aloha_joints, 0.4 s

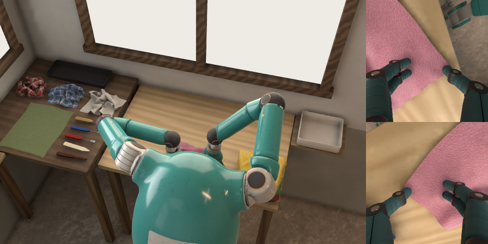R joints 127 28 -119 117 87 -43 40, 343 -2 779, 2 3 -100, 32 95 4, 57, tips 0 -38 145, 12 37 147, -12 37 147. L joints 64 60 -66 143 60 -93 67, 281 157 779, 3 -1 -100, -89 46 -3, 57, tips 0 38 145, 12 -37 147, -12 -37 147. Torso joints 430. Base. Camera -783 -255 2407, 63 21 -75, 30 -95 -2
[1.124, 1.042, -1.146, 2.504, 1.046, -1.625, 1.171, 0.46, 0.000, 0.038, 0.145, 0.012, -0.037, 0.147, -0.012, -0.037, 0.147, 2.215, 0.495, -2.081, 2.042, 1.513, -0.747, 0.699, 0.45, 0.000, -0.038, 0.145, 0.012, 0.037, 0.147, -0.012, 0.037, 0.147, 0.430, 0.000, 0.000, 0.000]

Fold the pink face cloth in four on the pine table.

[1.117, 1.039, -1.151, 2.494, 1.035, -1.619, 1.164, 0.30, 0.000, 0.024, 0.143, 0.012, -0.026, 0.145, -0.012, -0.026, 0.145, 2.204, 0.493, -2.083, 2.034, 1.504, -0.738, 0.699, 0.30, 0.000, -0.024, 0.143, 0.012, 0.026, 0.145, -0.012, 0.026, 0.145, 0.430, 0.000, 0.000, 0.000]
